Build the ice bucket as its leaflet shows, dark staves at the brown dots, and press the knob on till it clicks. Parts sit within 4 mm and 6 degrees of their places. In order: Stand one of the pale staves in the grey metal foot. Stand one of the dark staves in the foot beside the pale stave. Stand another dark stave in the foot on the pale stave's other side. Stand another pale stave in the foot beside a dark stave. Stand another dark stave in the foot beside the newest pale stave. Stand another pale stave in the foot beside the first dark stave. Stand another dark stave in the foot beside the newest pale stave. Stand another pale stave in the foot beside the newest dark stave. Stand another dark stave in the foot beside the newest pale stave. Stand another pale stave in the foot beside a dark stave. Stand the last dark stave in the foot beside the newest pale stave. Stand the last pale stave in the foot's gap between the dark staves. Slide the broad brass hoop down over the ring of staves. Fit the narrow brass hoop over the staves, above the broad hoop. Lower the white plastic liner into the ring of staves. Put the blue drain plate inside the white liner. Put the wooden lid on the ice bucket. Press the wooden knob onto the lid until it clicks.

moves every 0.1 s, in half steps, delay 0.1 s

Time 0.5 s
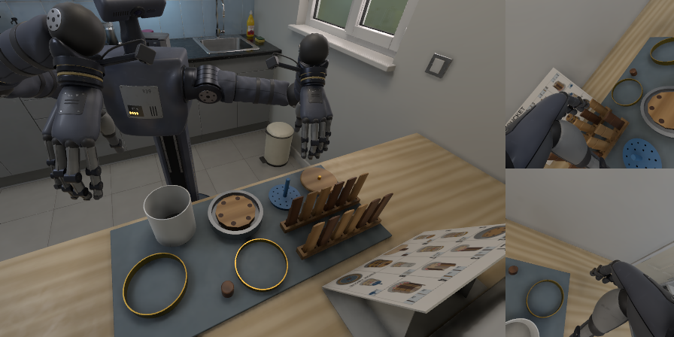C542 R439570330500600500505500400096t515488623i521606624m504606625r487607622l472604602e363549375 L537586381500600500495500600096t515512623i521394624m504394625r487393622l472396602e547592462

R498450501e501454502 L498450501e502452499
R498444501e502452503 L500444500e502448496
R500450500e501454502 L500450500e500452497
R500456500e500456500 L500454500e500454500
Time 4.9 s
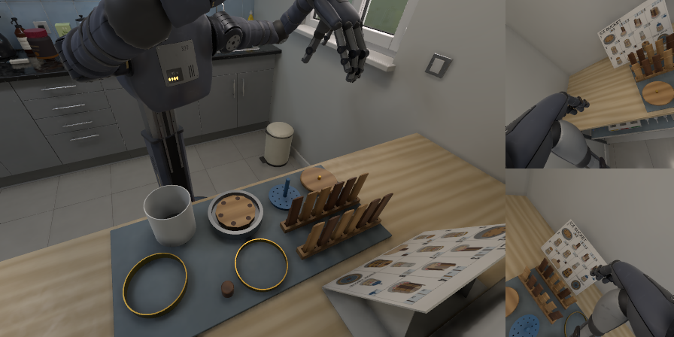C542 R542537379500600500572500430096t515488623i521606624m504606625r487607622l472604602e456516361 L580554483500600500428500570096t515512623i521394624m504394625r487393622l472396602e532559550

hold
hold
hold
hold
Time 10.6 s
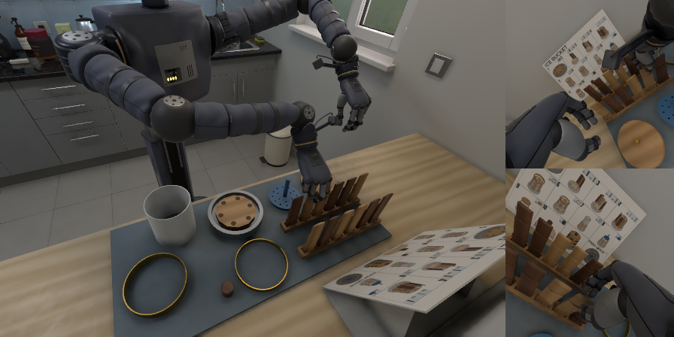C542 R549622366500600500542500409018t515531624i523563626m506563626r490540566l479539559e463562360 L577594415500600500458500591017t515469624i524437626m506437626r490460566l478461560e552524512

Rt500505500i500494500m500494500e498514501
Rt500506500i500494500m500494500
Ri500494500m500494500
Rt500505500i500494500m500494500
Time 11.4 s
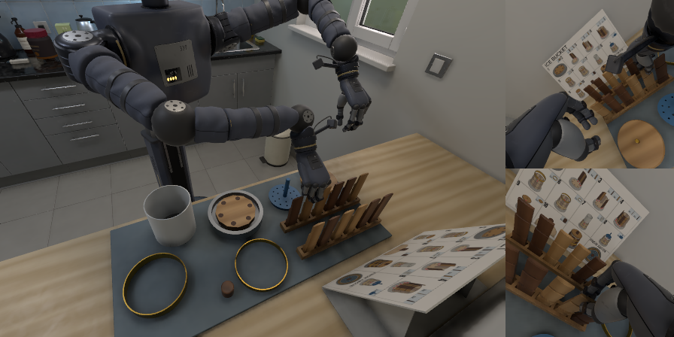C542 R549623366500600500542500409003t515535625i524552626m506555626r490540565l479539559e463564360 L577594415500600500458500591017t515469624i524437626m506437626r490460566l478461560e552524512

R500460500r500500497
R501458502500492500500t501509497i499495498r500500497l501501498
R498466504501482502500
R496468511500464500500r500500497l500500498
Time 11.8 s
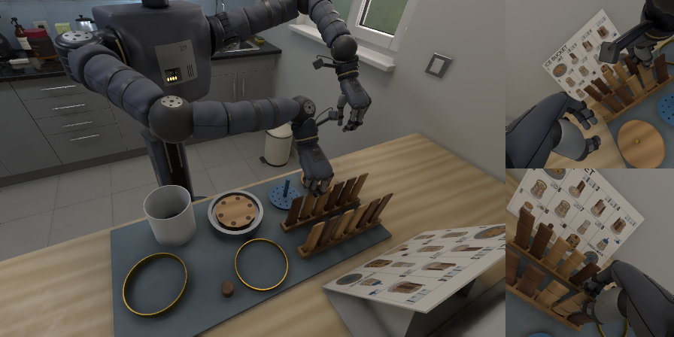C542 R549616366500600500546500411003t515537624i524555626m506555626r490540562l479540555e462562359 L577594415500600500458500591017t515469624i524437626m506437626r490460566l478461560e552524512

R493464521500446500500l500500498
R486464531500434500500e459478453
R476464534500428500500r500501497l500501498e455476452
R465466527500428500500e445484449
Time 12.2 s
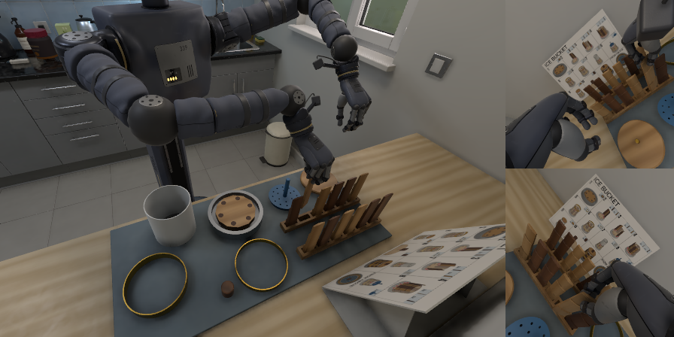C542 R548610370500600500573500432003t515537624i524555626m506555625r490540560l479540553e456558351 L577594415500600500458500591017t515469624i524437626m506437626r490460566l478461560e552524512

R457472516502426499500e436488446
R452478500502426499500r500501499l500501499
R449480486502426499500
R449484476503426500500
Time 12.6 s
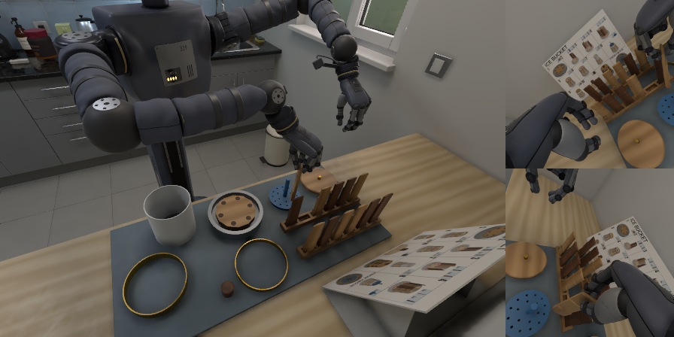C542 R538603374501600499599499487003t515537624i524555626m506555625r490541557l478541552e443555340 L577594415500600500458500591017t515469624i524437626m506437626r490460566l478461560e552524512

R450488471503426500500t502508497r500501499
R454490467502426499500
R456492466502426499500
R455494464503426500500
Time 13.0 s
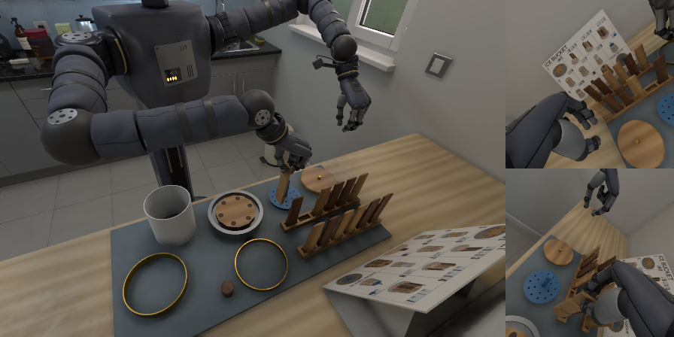C542 R527600368502600500591499541003t516537624i524555626m506555625r490542556l478542551e430556333 L577594415500600500458500591017t515469624i524437626m506437626r490460566l478461560e552524512

R456496463501426502500
R456498463501426502500
R458498462501426502500
R458498462502424503500e524496512
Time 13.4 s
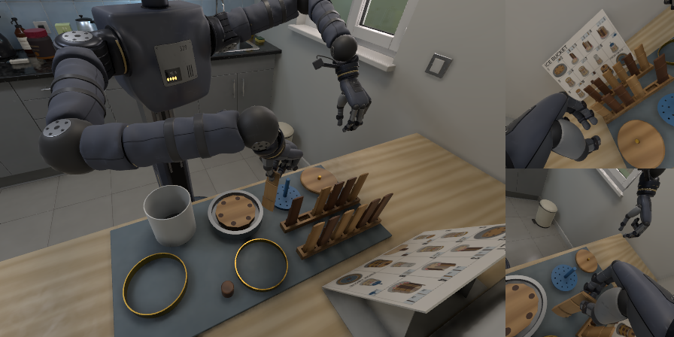C542 R518599360502600501556498583003t516537624i524555626m506555625r490542556l478542551e428561333 L577594415500600500458500591017t515469624i524437626m506437626r490460566l478461560e552524512

R458500462502424503500e531490514
R458506462501426502500e534490514
R459514463501426502500
R465524471500430503500
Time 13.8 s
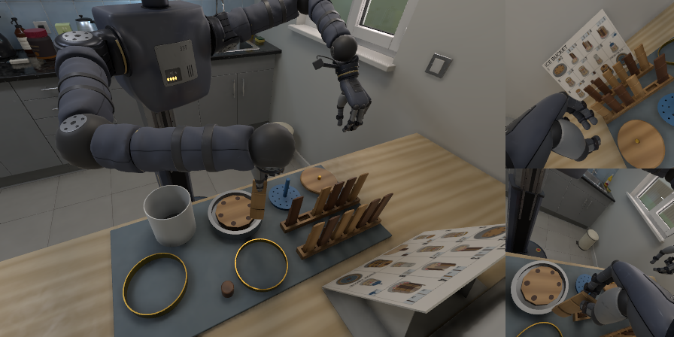C542 R509600351501600502504498600003t516537624i524555626m506555625r490542556l478542551e433560335 L577594415500600500458500591017t515469624i524437626m506437626r490460566l478461560e552524512

R472534481501436504500
R481544495501448504500
R488546504500464503500
R492534506498482501500
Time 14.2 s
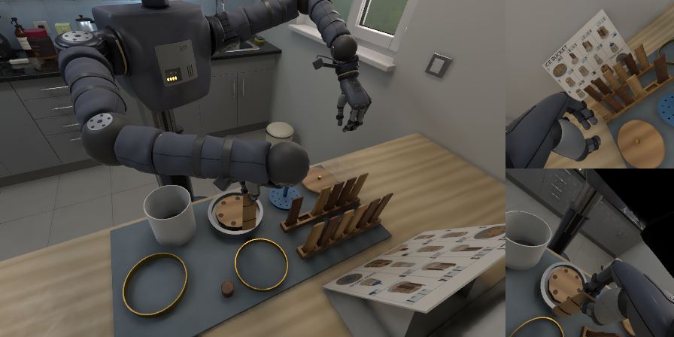C542 R504608348499600503462497592003t516537624i524555626m506555625r490542556l478542551e441561339 L577594415500600500458500591017t515469624i524437626m506437626r490460566l478461560e552524512

R495518504
R497506502
hold
hold
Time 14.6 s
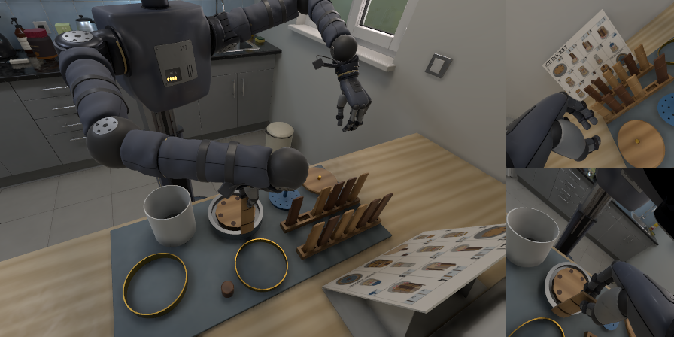C542 R503611349499600503457497590003t516537624i524555626m506555625r490542556l478542551e441563340 L577594415500600500458500591017t515469624i524437626m506437626r490460566l478461560e552524512

hold
hold
R495506514501500502500
R491512525503498500500
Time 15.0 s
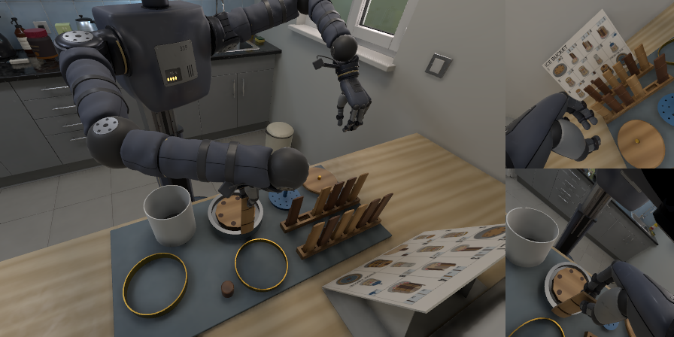C542 R503611349499600503458497591003t516537624i524555626m506555625r490542556l478542551e441563340 L577594415500600500458500591017t515469624i524437626m506437626r490460566l478461560e552524512

R491512525503498500500
R495508519503500500500e492500496
R497510512e496500498
R498510504
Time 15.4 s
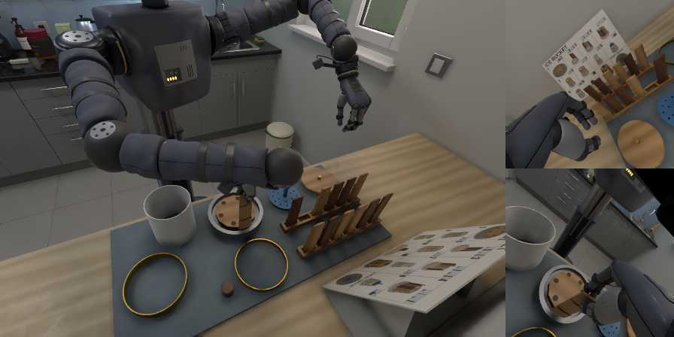C542 R502614354498600504457495590003t516537624i524555626m506555625r490542556l478542551e440565339 L577594415500600500458500591017t515469624i524437626m506437626r490460566l478461560e552524512

R498506501
hold
hold
R500510503
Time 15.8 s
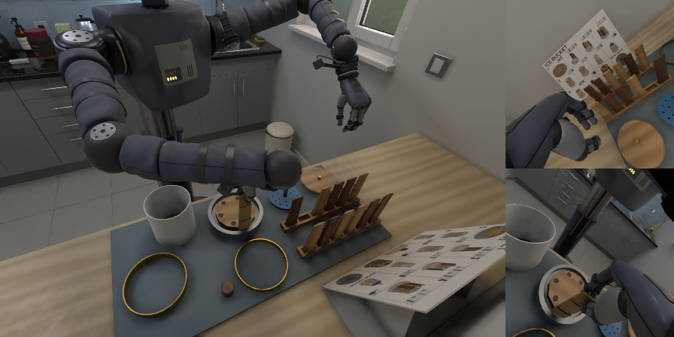C542 R501615355498600505457495590003t516537624i524555626m506555625r490542556l478542551e439566339 L577594415500600500458500591017t515469624i524437626m506437626r490460566l478461560e552524512

R500520503500498500500
R500526500
R502526499
R500518500
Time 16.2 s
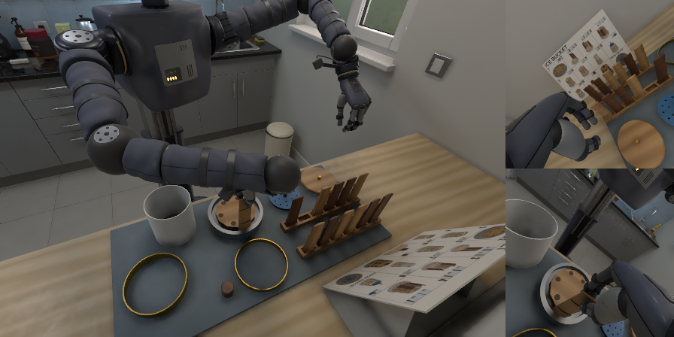C542 R501620355498600505456495590003t516537624i524555626m506555625r490542556l478542551e440567340 L577594415500600500458500591017t515469624i524437626m506437626r490460566l478461560e552524512

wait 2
Rt500504499i499497499m500498499
Rt500501500i500499500m500499500
Rt500499500i500502500m500502500
Rt500497500i500503500m500503500
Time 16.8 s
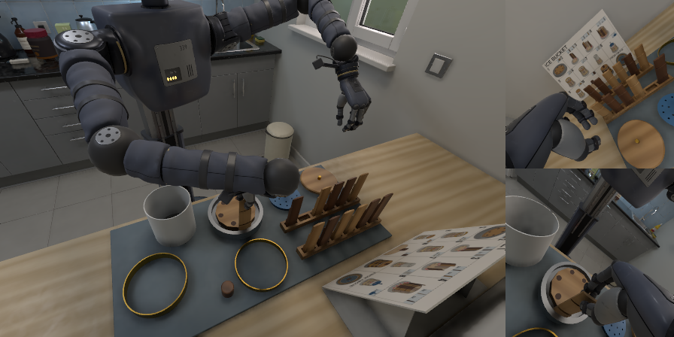C542 R501621355498600505456495590004t516536624i524555626m507555625r490542556l478542551e440568340 L577594415500600500458500591017t515469624i524437626m506437626r490460566l478461560e552524512

Rt500496500i500504500m500504500
Rt500494500i500508500m500506500r500499502l500499501
Rt500497500i500506499m500505500r500497503l500500503
Rr500499506l500499504
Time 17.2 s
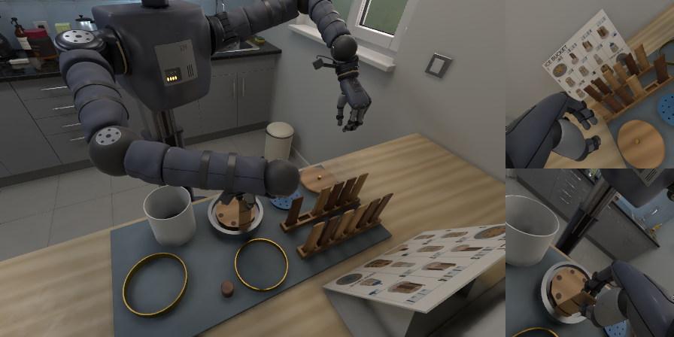C542 R501621355498600505456495590012t515532624i524560626m507560625r490542557l478542551e440569341 L577594415500600500458500591017t515469624i524437626m506437626r490460566l478461560e552524512

Rr500499504
Rr500500503l501497504
R500488500r500500502l501498503
R500468500i500499500r500500502l501499503
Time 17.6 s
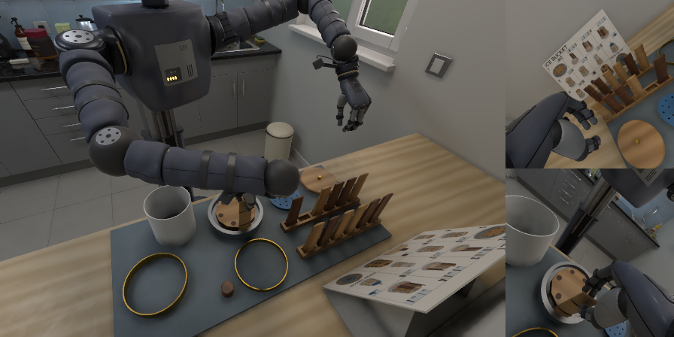C542 R501621355498600505456495590017t515531624i524564625m507563625r490540562l478541555e440569340 L577594415500600500458500591017t515469624i524437626m506437626r490460566l478461560e552524512

R500460500500506500500r500500502
R501468502500514500500r500500502l500500502
R508480501500528500500r500500502
R517486502500546500500
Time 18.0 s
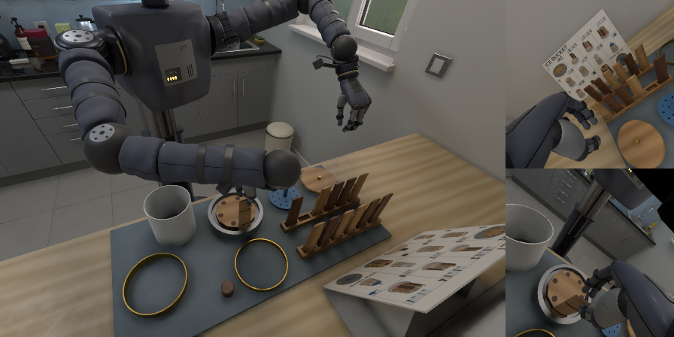C542 R502614355498600505461495592017t516531624i524563625m507563625r490540565l479539559e439566339 L577594415500600500458500591017t515469624i524437626m506437626r490460566l478461560e552524512

R522490503500560500500e465498481
R526490505499568498500
R526490505497572500500
R528492506500574500500
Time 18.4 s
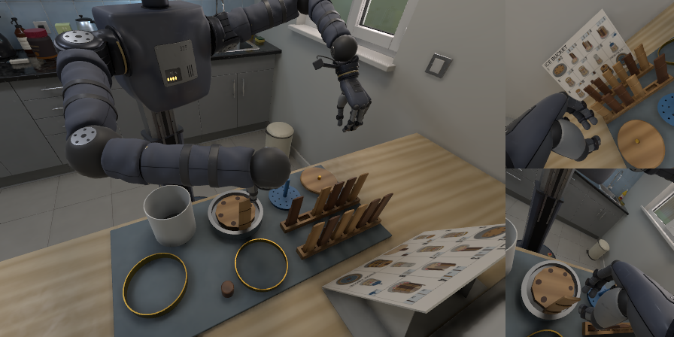C542 R506612356500600504501496600017t515531624i524563625m507563625r490540566l479539560e432566336 L577594415500600500458500591017t515469624i524437626m506437626r490460566l478461560e552524512

R529494505500574500500
R531496504499574498500e462492484
R532496505499572498500
R531496507500572500500
